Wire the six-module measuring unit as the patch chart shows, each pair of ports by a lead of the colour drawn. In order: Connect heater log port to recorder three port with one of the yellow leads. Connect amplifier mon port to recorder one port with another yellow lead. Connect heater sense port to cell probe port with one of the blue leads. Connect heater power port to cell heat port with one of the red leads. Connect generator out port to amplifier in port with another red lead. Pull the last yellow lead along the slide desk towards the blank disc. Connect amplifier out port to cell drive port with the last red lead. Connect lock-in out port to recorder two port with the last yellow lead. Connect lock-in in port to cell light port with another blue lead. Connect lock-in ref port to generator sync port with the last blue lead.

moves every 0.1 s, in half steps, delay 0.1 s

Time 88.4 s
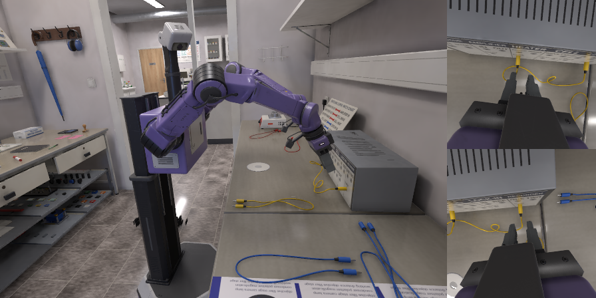C518 R587587448542591501502500400023e487509420 L595587504542590487469500405023e515504564

R401500470502416501500 L420494445499582502500
R398506468502412501500 L417500442499586502500
R396508467502410501500 L417500442499588502500
R393510468499408502500 L416502443500588500500
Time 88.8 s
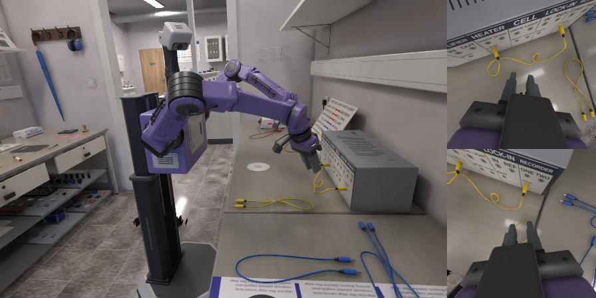C518 R573586444538591517542500409023e477515403 L584585496533590472434500425023e517504572

R394510466499410502500 L415500445500588500500e539550539
R392510465499410502500 L413502446500588500500
R391510462502410501500 L412500448500590500500
R391510462502408501500 L414500449500590500500
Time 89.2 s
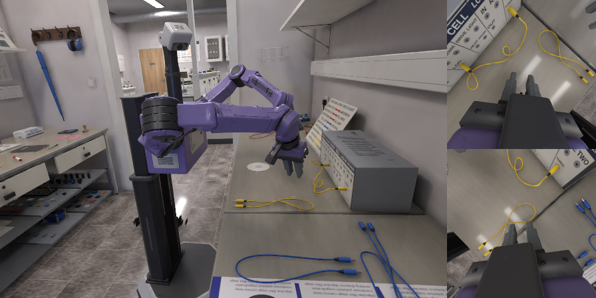C518 R553588438522591535585499447023e461529388 L568586485512590459404501473023e524513579

R390510462501408503500 L413500451502590501500
R390510462499408502500 L413502451501588503500
R389508459499410502500 L413502451501588503500
R390508457499410502500 L414504453499588502500e526550452
